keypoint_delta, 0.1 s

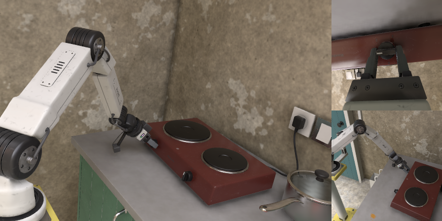R 24 568 1133, 66 64 39, -50 -2 87, 33. Camera 618, 5 36 93, 99 -13 0

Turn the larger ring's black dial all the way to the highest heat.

R505504489481506528495490510
